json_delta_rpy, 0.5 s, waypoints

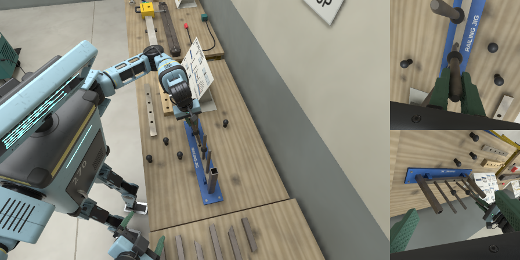R 410 -191 381, -3 76 -65, -85 33 42, 110. L 447 295 284, 20 7 -98, -89 -40 -21, 16. Base. Camera 578 -290 1088, -11 56 -82, 98 20 0

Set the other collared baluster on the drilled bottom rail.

{"right": {"position": {"x": -0.3, "y": -0.3, "z": 0.2}}, "left": {"position": {"x": -0.6, "y": 0.1, "z": -20.7}, "rotation": {"roll": -0.6, "pitch": -0.6, "yaw": 0.0}, "grip": 0.00}, "base": {"forward": 0.1, "left": 0.2, "turn_left": 0.0}}
